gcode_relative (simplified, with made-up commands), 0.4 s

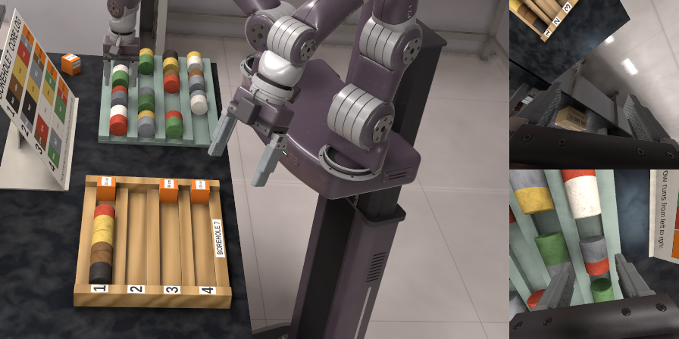R 284 -577 942, 0 1 -100, 94 -33 0, 61. L 378 296 1295, 37 13 -92, -32 95 0, 94. Base. Camera 922 1259 2080, -42 -70 -58, -89 43 13

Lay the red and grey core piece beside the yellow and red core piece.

T1 G91 G1 X-0.7 Y-2.5 Z-1.6
T2 G91 G1 X0.1 Y0.5 Z-0.1
